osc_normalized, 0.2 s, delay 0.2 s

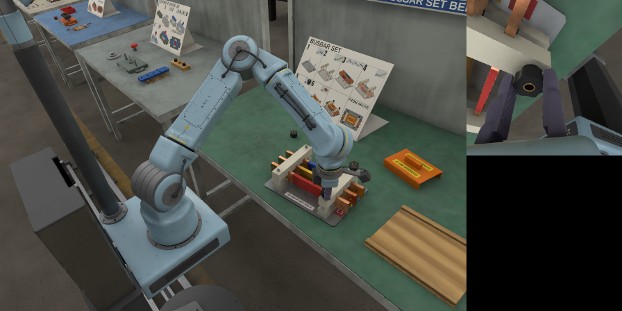R 433 -261 105, 0 0 -100, -66 -75 0, 29. Camera -119 -666 824, 42 65 -63, 78 -62 -12

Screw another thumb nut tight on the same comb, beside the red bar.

[0.000, 0.000, 0.000, 0.000, 0.002, -0.006, -0.10]
